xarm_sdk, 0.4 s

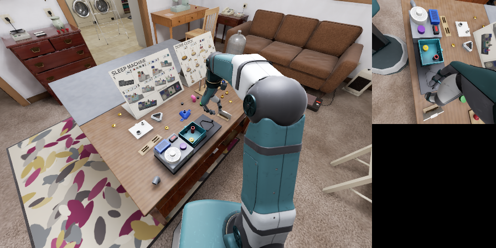R 542 90 157, -3 -61 -79, -6 79 -61, 20, tips 15 30 124, 21 64 125, 4 66 125. Base. Head 7 50. Camera 17 182 653, 64 8 -76, 12 -99 0
arm.set_servo_cartesian([542.3, 90.5, 157.0, -142.2, -3.6, -178.1])
arm.set_gripper_position(174)
arm.move_thumb(15.2, 30.1, 123.7)
arm.move_index(21.1, 63.8, 125.1)
arm.move_middle(4.0, 65.6, 125.2)
base.move(0.0, 0.0, 0.0)
head.move(6.7, 49.6)

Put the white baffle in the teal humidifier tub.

arm.set_servo_cartesian([555.0, 70.9, 158.1, -147.1, 5.5, -208.0])
arm.set_gripper_position(191)
arm.move_thumb(15.3, 28.2, 124.7)
arm.move_index(21.1, 65.6, 125.5)
arm.move_middle(4.0, 65.1, 125.2)
head.move(6.9, 49.6)
